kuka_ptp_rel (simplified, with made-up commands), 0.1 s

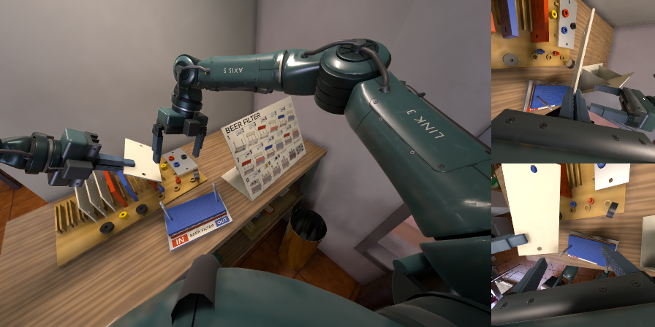R joints 107 4 -106 64 -47 72 18, 492 89 220, -17 37 -91, 53 -74 -40, 103. L joints 96 75 -92 118 -75 46 61, 470 208 225, 43 -60 -67, 21 -66 72, 3. Torso joints 419. Base. Camera 111 -18 504, 73 -16 -67, -21 -98 0

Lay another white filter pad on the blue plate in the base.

R: PTP_REL {A1 0.52, A2 0.36, A3 0.07, A4 -0.24, A5 0.79, A6 -0.72, A7 3.60}
L: PTP_REL {A1 -1.22, A2 -0.51, A3 0.40, A4 0.83, A5 0.80, A6 -3.11, A7 -0.41}
L: GRIP(0.2)
